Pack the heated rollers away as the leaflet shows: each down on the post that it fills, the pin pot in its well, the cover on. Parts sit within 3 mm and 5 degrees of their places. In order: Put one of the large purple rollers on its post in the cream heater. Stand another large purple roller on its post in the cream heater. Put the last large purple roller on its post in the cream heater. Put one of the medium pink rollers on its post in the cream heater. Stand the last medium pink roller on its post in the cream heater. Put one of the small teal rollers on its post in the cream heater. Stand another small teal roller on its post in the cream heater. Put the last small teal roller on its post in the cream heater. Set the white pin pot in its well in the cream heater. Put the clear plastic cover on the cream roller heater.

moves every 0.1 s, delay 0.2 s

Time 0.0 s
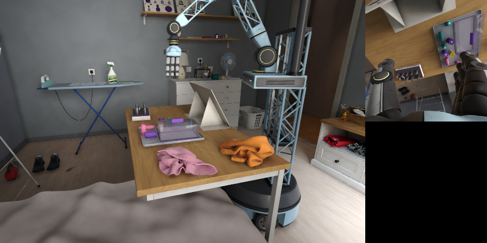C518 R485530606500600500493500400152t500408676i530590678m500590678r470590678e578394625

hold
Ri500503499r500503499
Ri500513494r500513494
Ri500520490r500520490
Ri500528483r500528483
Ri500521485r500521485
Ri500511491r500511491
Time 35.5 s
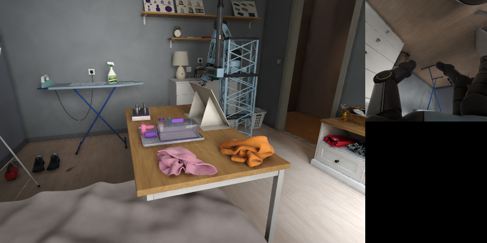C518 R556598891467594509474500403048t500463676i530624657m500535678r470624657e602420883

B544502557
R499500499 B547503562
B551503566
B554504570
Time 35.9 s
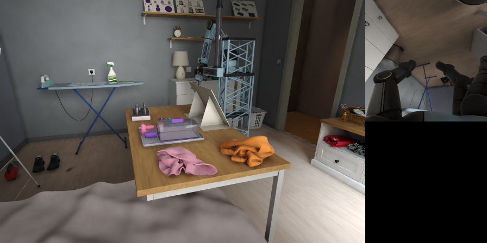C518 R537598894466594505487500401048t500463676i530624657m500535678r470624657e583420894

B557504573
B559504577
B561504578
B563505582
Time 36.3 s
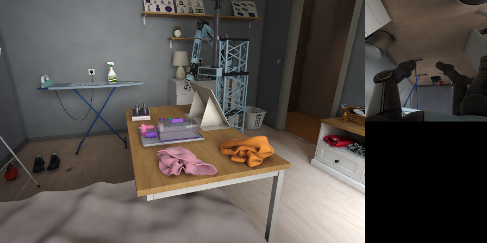C518 R505598894466594497509500400048t500463676i530624657m500535678r470624657e553420903

B565505585
B566505586
B567506586
R500500499 B567506587
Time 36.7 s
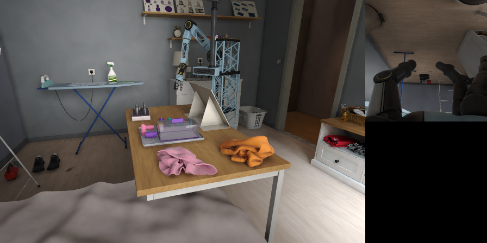C518 R477598889467594491528500404048t500463676i530624657m500535678r470624657e518420907

B567506586
B567506585
B567506586
B566506584
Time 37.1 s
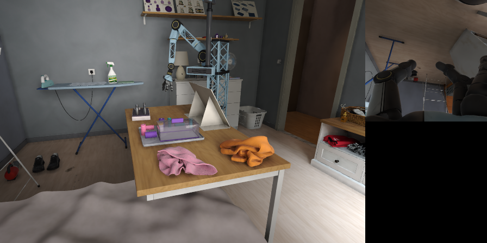C518 R441599872471594482553500415048t500463676i530624657m500535678r470624657e480420901

B564505582
B562505580
B560505578
B558505576
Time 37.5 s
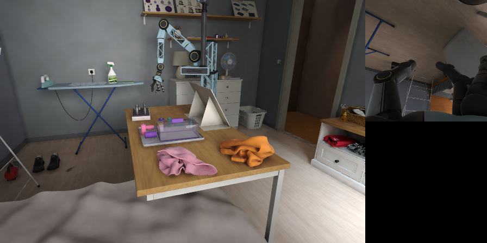C518 R417599853475594477570500428048t500463676i530624657m500535678r470624657e444420887

B556504571
B553504567
B550504563
B546503559
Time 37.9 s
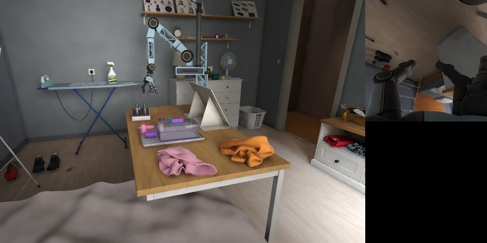C518 R395598825482594471585500448048t500463676i530624657m500535678r470624657e417420868

R500499501 B542503552
B538503547
B534502542
B530502535
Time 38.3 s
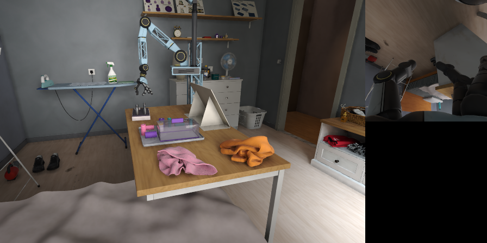C518 R384598802487594469593500463048t500463676i530624657m500535678r470624657e398420848

B526501529
B521501523
R500500501 B516501517
R500500502 B512501514
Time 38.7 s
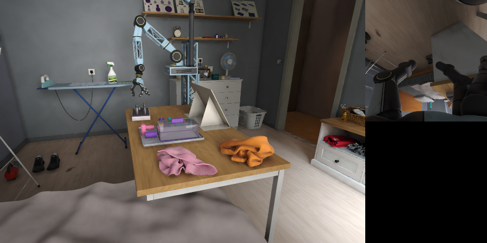C518 R379598787491594467596500473048t500463676i530624657m500535678r470624657e387420834

R500500501 B507501508
B505501503
B511501501
B524501502
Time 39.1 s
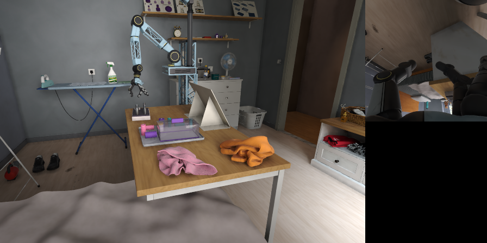C518 R376599780492594467598500478048t500463676i530624657m500535678r470624657e383420828

B539501498
B551500492
B560499490
B564499491
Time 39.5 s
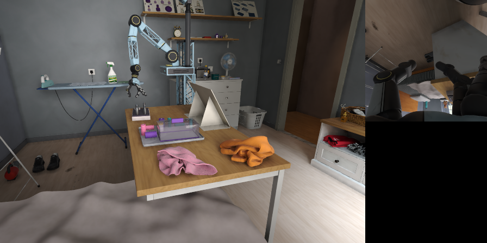C518 R372598776492594467598501480048t500463676i530624657m500535678r470624657e375420824

B565499493
B561499494
B553499494
B541499495
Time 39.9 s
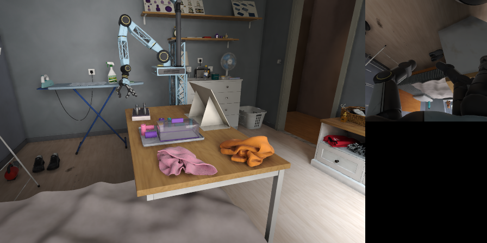C518 R345599769492594467598501479048t500463676i530624657m500535678r470624657e352420817

B527499496
hold
hold
hold
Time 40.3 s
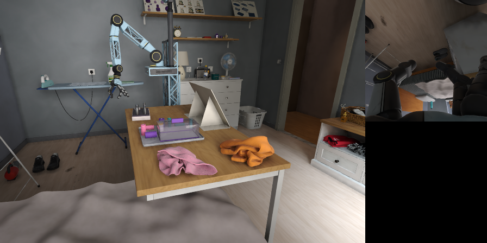C518 R328599765492594467598500478048t500463676i530624657m500535678r470624657e335420813

hold
hold
hold
hold
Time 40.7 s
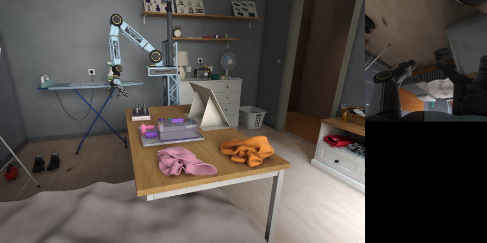C518 R327598766492594467597500478048t500463676i530624657m500535678r470624657e334420814

hold
hold
B500500500
B503500500
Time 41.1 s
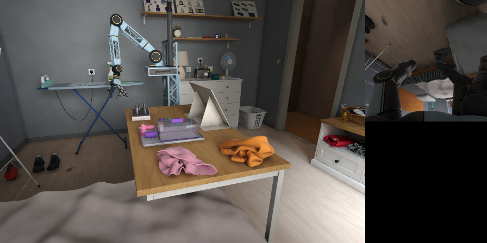C518 R328598765492594467598501478048t500463676i530624657m500535678r470624657e334420813

B510500502
B520500504
B531500507
B541500509
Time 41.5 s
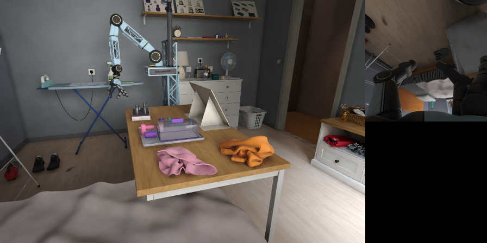C518 R327598765492594467598501478048t500463676i530624657m500535678r470624657e333420813

B550501512
B557501513
B564501514
B569501514
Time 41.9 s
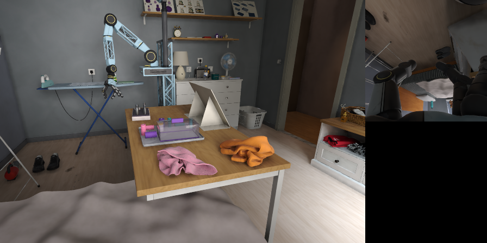C518 R314598758493594467598501481048t500463676i530624657m500535678r470624657e319420806

B573501516
B574501516
B574501516
B573501516
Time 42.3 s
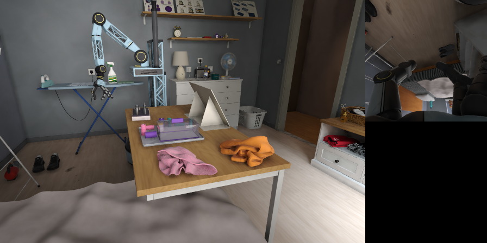C518 R295598746494594466599501484048t500463676i530624657m500535678r470624657e295420793

B570501515
B566501514
B560501513
B552501511
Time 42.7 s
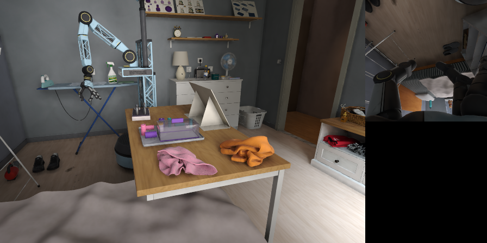C518 R268599729496594466599500489048t500463676i530624657m500535678r470624657e270420778

B543500509
B533500506
B523500505
B513500504
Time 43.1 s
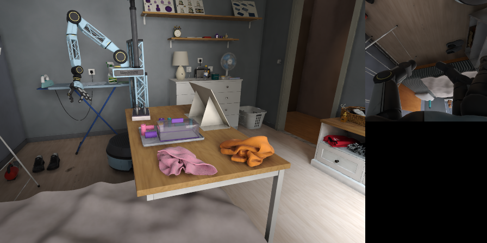C518 R251599717497594466600500492048t500463676i530624657m500535678r470624657e251420766

B508500501
B511500500
B521500500
B533500500
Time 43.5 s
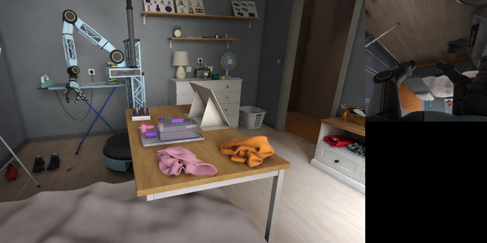C518 R246598713497594466600500493048t500463676i530624657m500535678r470624657e245420762

B544500500
B553500500
B561500500
B567500500
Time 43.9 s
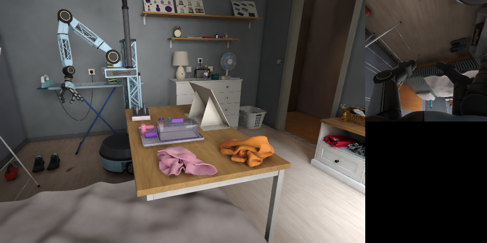C518 R238598709497594466600501493048t500463676i530624657m500535678r470624657e235420757

B571500500
B573500500
B573500500
B571500500
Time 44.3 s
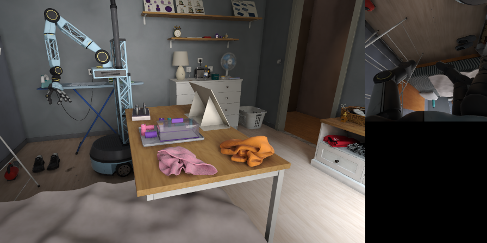C518 R212598697497594466600501493048t500463676i530624657m500535678r470624657e211420746

B567500500
B561500500
B553500501
B543500500
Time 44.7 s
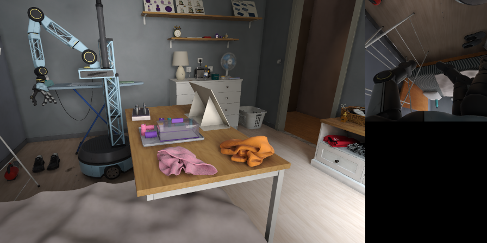C518 R189599687497594466600500493048t500463676i530624657m500535678r470624657e186420734

B532500500
B521500500
hold
hold
